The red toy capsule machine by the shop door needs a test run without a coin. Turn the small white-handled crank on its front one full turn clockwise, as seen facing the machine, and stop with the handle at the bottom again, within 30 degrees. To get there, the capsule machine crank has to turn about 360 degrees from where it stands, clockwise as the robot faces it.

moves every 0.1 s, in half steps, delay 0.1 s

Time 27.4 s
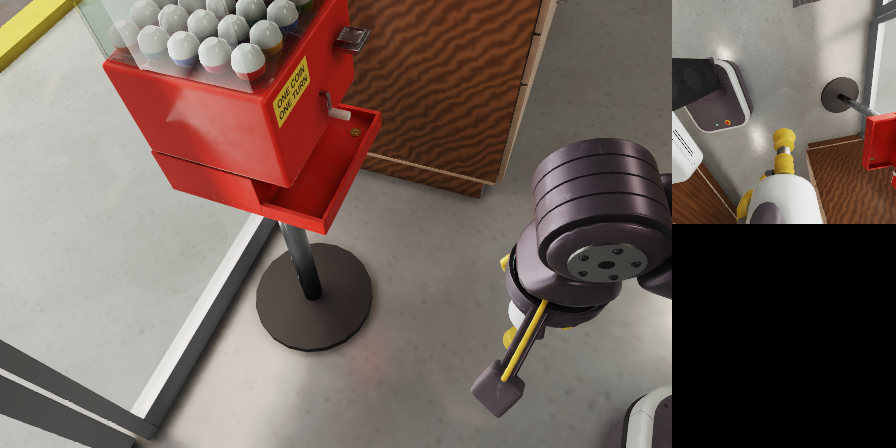C555 R529612294495600498408496538040e555573291

hold
R497502512500502500500
R491504531498506500500
R484508556498510504500
R478510577497512508500
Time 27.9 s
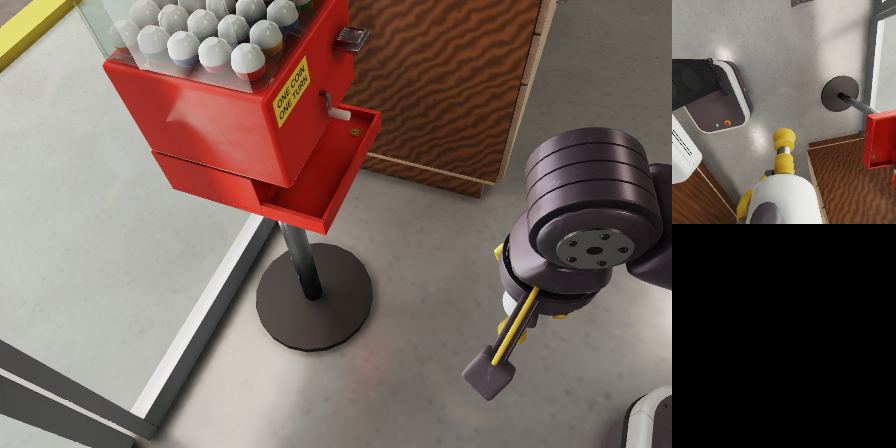C555 R528613299494600497409496541040e553573295

R476514593496514517500
R473518605493518525500
R474522611491520531500
R475522609494520535500
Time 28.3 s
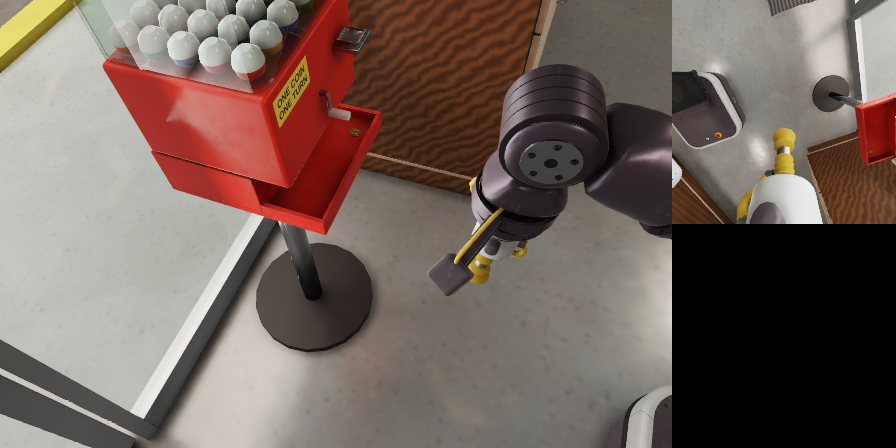C555 R523616318479598494416485551040e555577313

R479522603494520535500
R482520598494520537500
R482522596494522537500
R484522594496522537500
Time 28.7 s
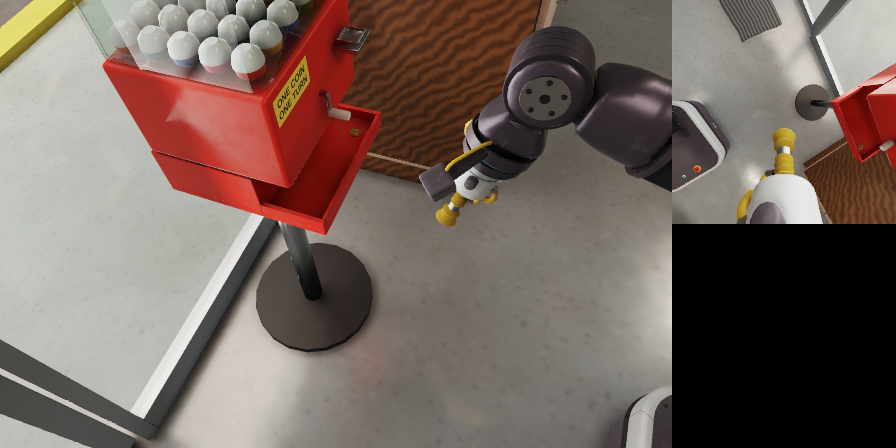C555 R518620338456590494429469563040e561584330

R485522590496522535500
R487522590496522535500
R487522590496524535500
R489524590496524535500
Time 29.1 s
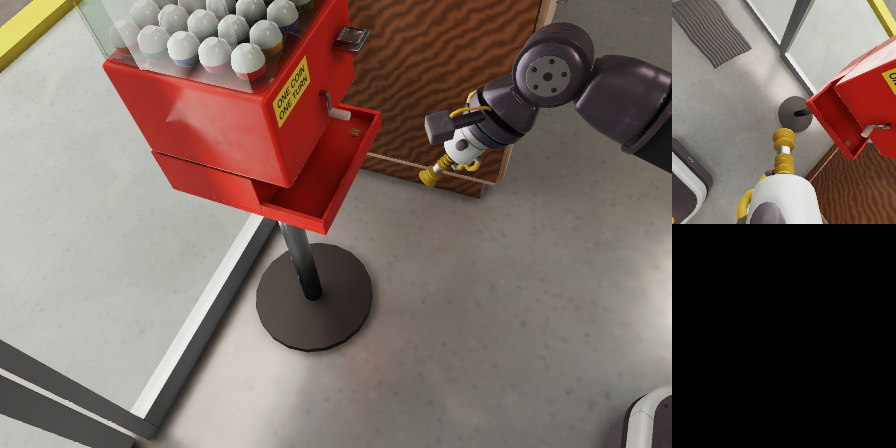C555 R516625356436577499448457574040e567593343

R489524590495526533500
R489524590495526533500
R490526592497526530500
R490526594497528530500
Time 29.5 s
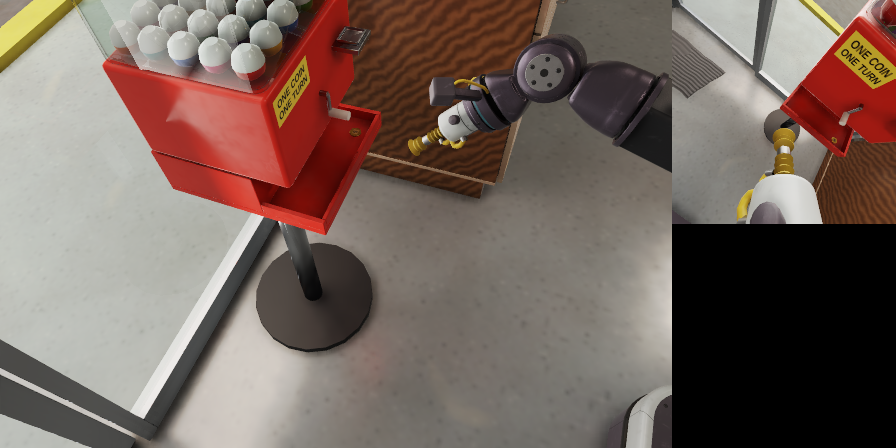C555 R513630374421561509472451582040e571604354

R488528596497528530500
R486530598495530531500
R483532602497530528500
R481534605497530526500
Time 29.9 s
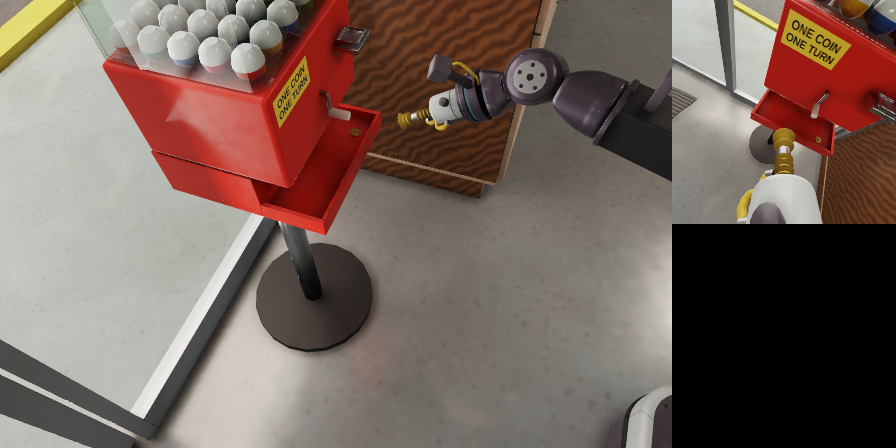C555 R510635393414545524498450587040e571615365

R477534603496526523500
R473532591498522516500
R472526573499516510500
R474522557499510506500
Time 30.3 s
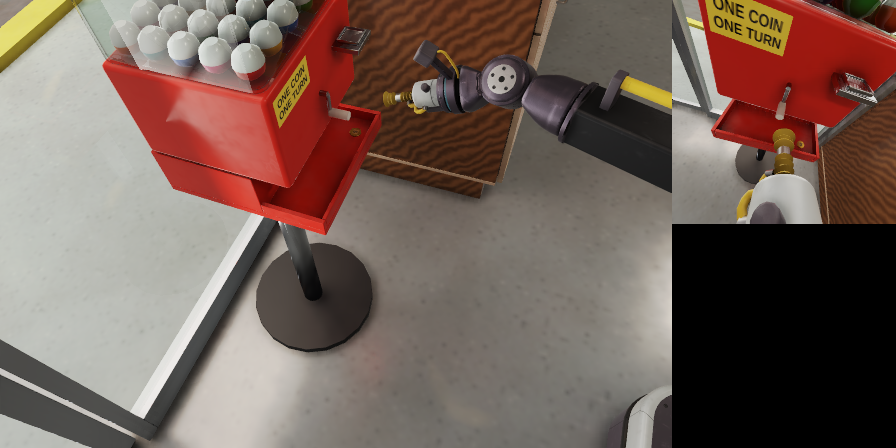C555 R506641409414536535516453587040e567623374

R480516536
R490508517
hold
hold
